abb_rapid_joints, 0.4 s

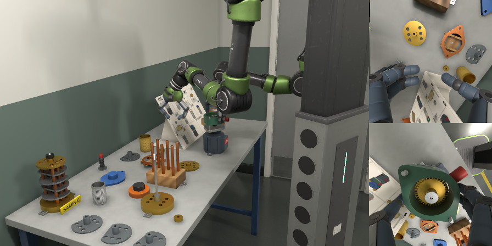R joints -35 5 98 -26 -71 -139, 493 10 182, 0 0 -100, -100 8 0, 96, tips 0 -56 145, 12 57 147, -12 57 147. L joints -7 2 104 -31 -80 -131, 522 223 201, 0 0 -100, 72 69 0, 38, tips 0 28 130, 12 -27 130, -12 -27 131. Torso joints 816. Base. Camera -717 1000 646, 79 -53 -30, -57 -82 -3
T_ROB_R: MoveAbsJ [-34.8,5.1,97.6,-25.5,-71.3,-139.4], vmax, fine, tool0;
T_ROB_R: g_MoveTo 95.6;
T_ROB_R: Set_thumb [0.0,-55.7,145.4];
T_ROB_R: Set_index [11.5,56.8,146.8];
T_ROB_R: Set_middle [-11.5,57.3,146.8];
T_ROB_L: MoveAbsJ [-7.0,2.1,104.4,-30.6,-80.1,-130.9], vmax, fine, tool0;
T_ROB_L: g_MoveTo 38.1;
T_ROB_L: Set_thumb [0.0,28.0,129.8];
T_ROB_L: Set_index [11.5,-27.0,130.3];
T_ROB_L: Set_middle [-11.5,-27.3,130.7];
Set_torso [816.0];
Set_base [0.0,0.0,0.0];

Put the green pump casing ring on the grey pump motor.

T_ROB_R: MoveAbsJ [-34.7,4.8,94.0,-26.1,-67.7,-137.6], vmax, fine, tool0;
T_ROB_R: g_MoveTo 81.1;
T_ROB_R: Set_thumb [0.0,-14.3,140.1];
T_ROB_R: Set_index [11.5,21.7,144.8];
T_ROB_R: Set_middle [-11.5,22.2,144.8];
T_ROB_L: MoveAbsJ [-7.0,2.1,104.4,-30.6,-80.0,-130.8], vmax, fine, tool0;
T_ROB_L: g_MoveTo 38.0;
T_ROB_L: Set_index [11.5,-27.6,130.1];
T_ROB_L: Set_middle [-11.5,-27.1,130.0];
Set_base [-0.1,0.0,0.0];
